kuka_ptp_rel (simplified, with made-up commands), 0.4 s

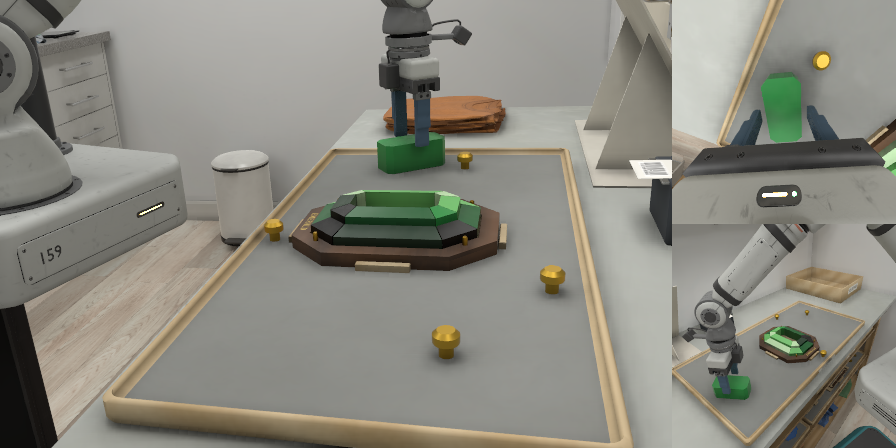R joints -59 42 93 0 45 8, 361 501 69, 0 0 -100, 78 -63 0, 65. Torso joints 505. Camera 832 -497 340, -50 79 -35, 86 51 -7

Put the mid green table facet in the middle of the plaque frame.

PTP_REL {A1 0.01, A2 0.29, A3 -0.03, A4 0.01, A5 -0.25, A6 0.49}
GRIP(24.9)
